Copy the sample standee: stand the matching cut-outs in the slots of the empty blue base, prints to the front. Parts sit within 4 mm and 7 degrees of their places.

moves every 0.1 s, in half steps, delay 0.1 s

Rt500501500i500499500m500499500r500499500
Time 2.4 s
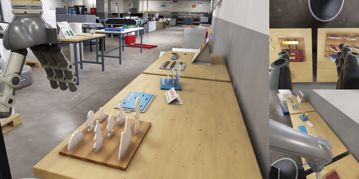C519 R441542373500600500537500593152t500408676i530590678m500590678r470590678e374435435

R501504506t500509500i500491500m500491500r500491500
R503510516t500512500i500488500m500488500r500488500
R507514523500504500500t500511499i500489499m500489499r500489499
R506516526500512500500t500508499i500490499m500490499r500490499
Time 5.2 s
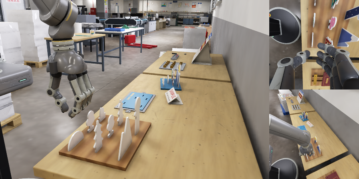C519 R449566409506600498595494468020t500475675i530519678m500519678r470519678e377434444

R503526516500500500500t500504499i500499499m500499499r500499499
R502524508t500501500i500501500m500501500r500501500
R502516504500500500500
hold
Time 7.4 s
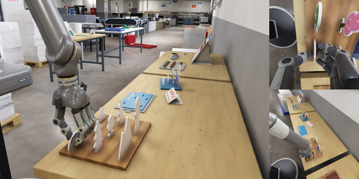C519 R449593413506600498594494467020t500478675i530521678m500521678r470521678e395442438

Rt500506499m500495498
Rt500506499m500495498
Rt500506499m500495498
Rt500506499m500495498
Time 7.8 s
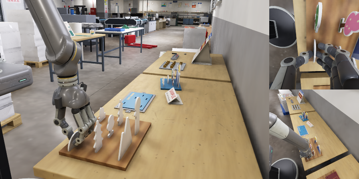C519 R449593413506600498594494467005t500485674i530521678m500514676r470521678e395442438

Rt500506499m500495498
Rt500506499m500495498
Rt500506498
Rt500506498
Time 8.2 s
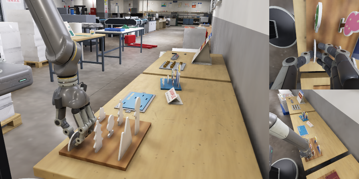C519 R449593413506600498594494467001t500488674i530521678m500513675r470521678e395442438

hold
hold
R500492500m500493497
R500482500
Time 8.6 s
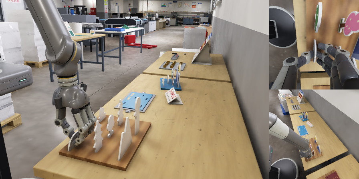C519 R449593413506600498594494467001t500489674i530521678m500513675r470521678e395442438

R500474500
R500470500
R500480500
hold
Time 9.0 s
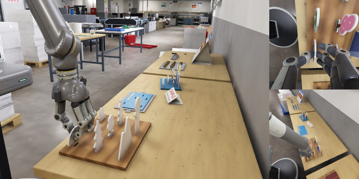C519 R449587413506600498594494467001t500489674i530521678m500513675r470521678e391440440

R500500500
hold
R500496500
R500480500
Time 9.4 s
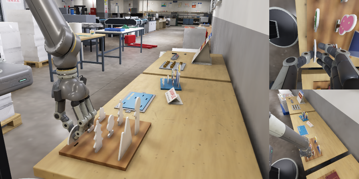C519 R449587413506600498594494467001t500489674i530521678m500513675r470521678e391440440

R500458500
R504430509
R511416523
R524426553
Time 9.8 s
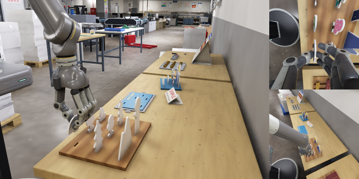C519 R450576414506600498594494467001t500489674i530521678m500513675r470521678e384436443

R535450576
R545480592
R547502597
R546512598
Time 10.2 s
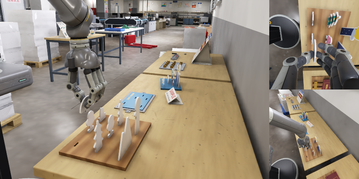C519 R458567431506600498594494467001t500489674i530521678m500513675r470521678e379434449

R546512598
R546512598
R546512598
R546512598
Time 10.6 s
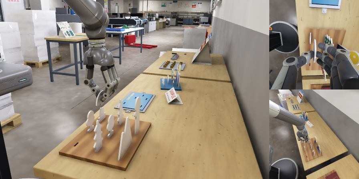C519 R468570453505600498594494467001t500489674i530521678m500513675r470521678e387437454

R546512598502498499500
R544512599
R545512596
R545510596
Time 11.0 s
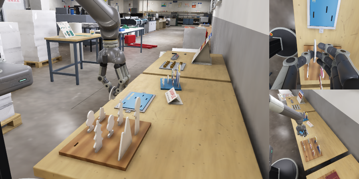C519 R478573475505600498595495468001t500489674i530521678m500513675r470521678e397441460

R546512598
R546512598
R546512598
R545512596
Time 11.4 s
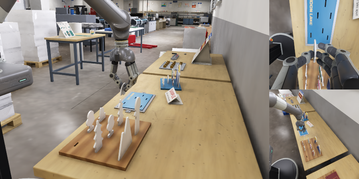C519 R489576499505600498595495468001t500489674i530521678m500513675r470521678e409450472

R545514596
R544522594501498497500
R540530587
R529542564
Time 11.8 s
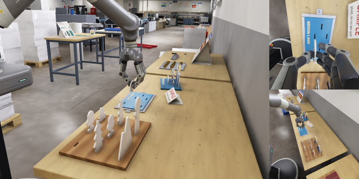C519 R497580517505600498595494468001t500489674i530521678m500513675r470521678e416459480

R518550540
R509544518
R503530505
R499514498
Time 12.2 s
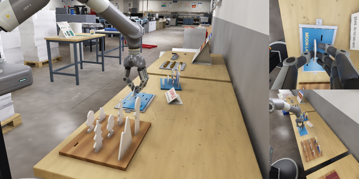C519 R501590525506600498595494468001t500489674i530521678m500513675r470521678e422469487

hold
hold
hold
R502502499
R502504499
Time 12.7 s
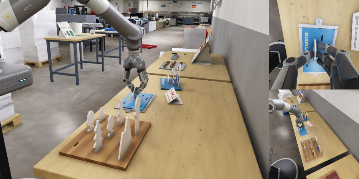C519 R501590525506600498595494469001t500489674i530521678m500513675r470521678e422469487

R500508500
R498510501
R498512501
R500514500
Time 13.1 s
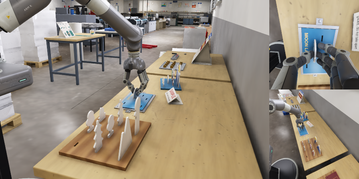C519 R501592525506600498595494469001t500489674i530521678m500513675r470521678e423470487

hold
R500502500
hold
hold
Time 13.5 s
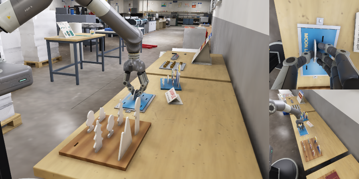C519 R501594525506600498595494469001t500489674i530521678m500513675r470521678e423470488

Rt500504499m500495498
Rt500501499m500498499
Rt500499500i500501500m500501500r500501500
Rt500498500i500503500m500502500r500503500
R500498500t500497500i500504500m500503500r500504500
R499492498t500497500i500501500r500501500
R497478495t500496500i500498500r500498500
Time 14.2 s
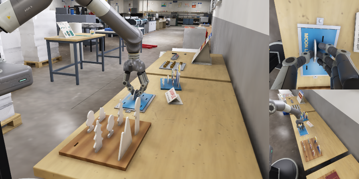C519 R501594525506600498595494469005t500487674i530523678m500516675r470523678e423470488

R494466487t500493501m500501501
R480458463t500493501i500498500m500502502r500498500
R464458435t500494501m500503502
R455464417500502500500i500499500r500499500
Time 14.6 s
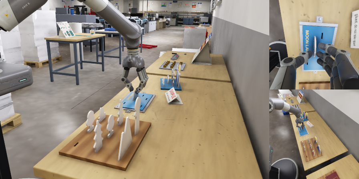C519 R499587521506600498595493469013t500481675i530521678m500518677r470521678e420465485

R453474412
R453480412
R452480410
R451480408
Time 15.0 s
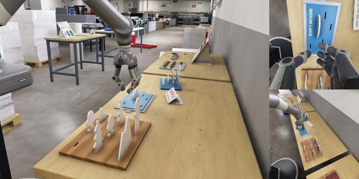C519 R489581503507600499594493468018t500478675i530521678m500520678r470521678e410452474

R452480410499502503500
R453482412
R452482410
R453482412
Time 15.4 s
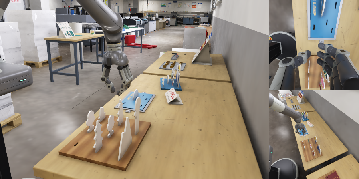C519 R478577483507600499594493467018t500478675i530521678m500520678r470521678e400444465

R455482417
R461484430
R469488442
R478492460
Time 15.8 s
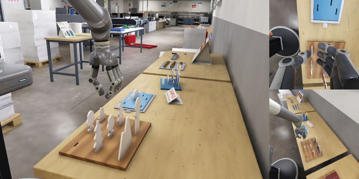C519 R468573465507600499594493467018t500478675i530521678m500520678r470521678e390438458

R488494475
R495498489
hold
R500500500
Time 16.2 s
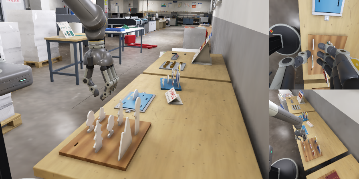C519 R465571459506600499594494467018t500478675i530521678m500520678r470521678e387437456

hold
R500502500
R500510500
R500524500
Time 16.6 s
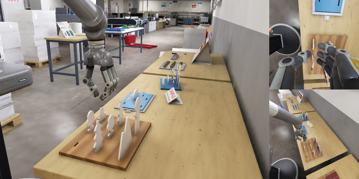C519 R465572459506600498594494467018t500478675i530521678m500520678r470521678e387437456

R500546500
R500562500
R500564500
R500556500
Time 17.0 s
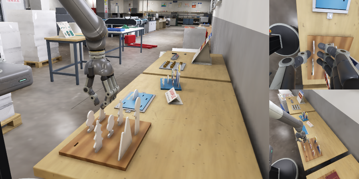C519 R465583459506600498594494467018t500478675i530521678m500520678r470521678e394440456

R498540501
R498524501
R500512500
hold
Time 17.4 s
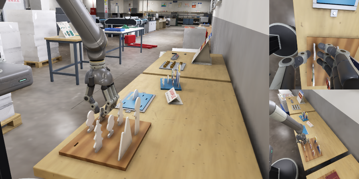C519 R465591459506600498594494467018t500478675i530521678m500520678r470521678e400443456

hold
hold
Rt500503501m500498501
Rt500507499m500495498
Rt500507498
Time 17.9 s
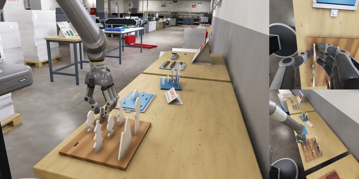C519 R465591459506600498594494467017t500479676i530521678m500519678r470521678e401443456

Rt500508498m500495498
Rt500507498m500495498
Rt500506498m500495498
Rt500506498m500495498
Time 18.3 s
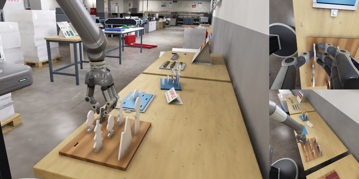C519 R465591459506600498594494467003t500487674i530521678m500513675r470521678e401443456

Rt500506499m500495498
hold
Rm500494498
hold
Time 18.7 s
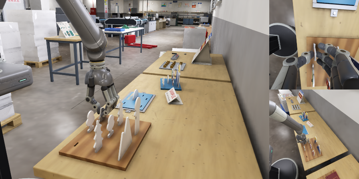C519 R465591459506600498594494467001t500489674i530521678m500514675r470521678e401443456

hold
R499492498
R499482498
R498472501
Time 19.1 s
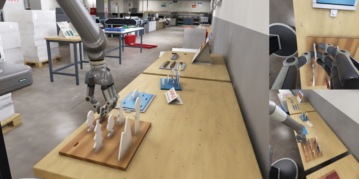C519 R465590458506600498594494467001t500490674i530521678m500514676r470521678e400443456

R498470501
R500480500
hold
hold
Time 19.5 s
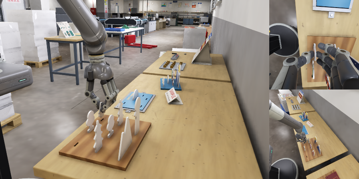C519 R465585459506600498594494467001t500490674i530521678m500514676r470521678e396441456

hold
R505488511
R512480525
R523482551
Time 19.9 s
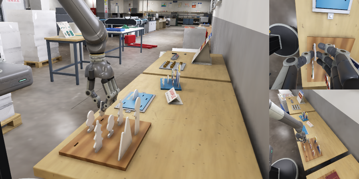C519 R466583460506600498594494467001t500490674i530521678m500514676r470521678e396441456

R534486575
R539492590498500501500
R541498593497498499500
R544498594
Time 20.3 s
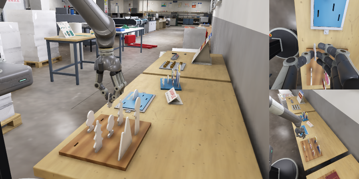C519 R473581477506600497594494467001t500490674i530521678m500514676r470521678e399442462

R543498593501498497500
R539504590
R537510584
R531520567
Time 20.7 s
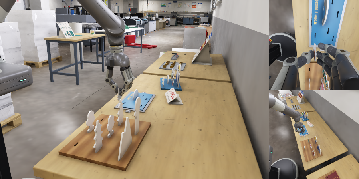C519 R482581497507600497595493468001t500490674i530521678m500514676r470521678e406448471

R522528549
R512528525
R505522506
R500512500
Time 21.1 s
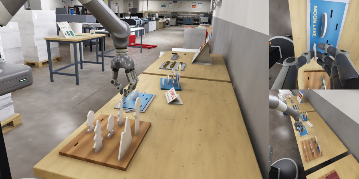C519 R486587506507600497595493468001t500490674i530521678m500514676r470521678e412454478

hold
hold
hold
R499502498
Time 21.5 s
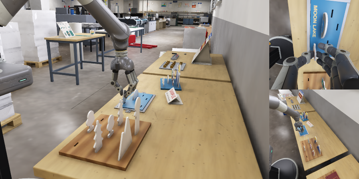C519 R486588506507600497595493468001t500490674i530521678m500514676r470521678e412455478

R499504498
R500508500
R500510500
R500512500
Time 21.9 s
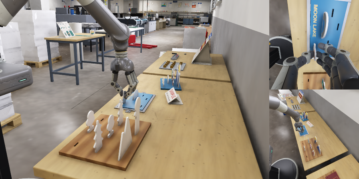C519 R486589506507600498595493468001t500490674i530521678m500514676r470521678e413455478

R500514500
R500510500
hold
hold
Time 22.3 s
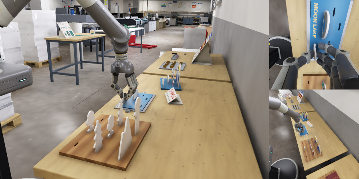C519 R486591506507600497595493468001t500490674i530521678m500514676r470521678e414456478

hold
Rt500503499m500495498
Rt500501500m500498500
Rt500499500i500501500m500501500r500501500
Rt500498500i500503500m500502500r500503500
R500498500t500496500i500504500m500503500r500504500
R499492498i500502500m500503500r500502500
R497480495t500494500i500499500r500499500
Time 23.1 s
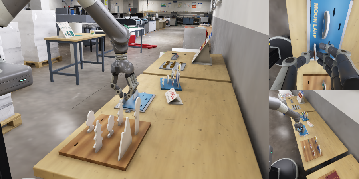C519 R486591506507600498595493468006t500487674i530523678m500517676r470523678e414456478

R494468487t500493501i500497500m500501501r500497500
R482462460t500493501m500501502
R471462432m500502502
R464470413t500497501
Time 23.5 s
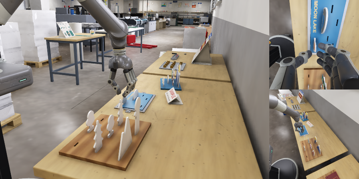C519 R484584500507600497595492468015t500480675i530521678m500519678r470521678e410452475

R461480408
R461486406
R461488406499502503500t500499500
R461488406
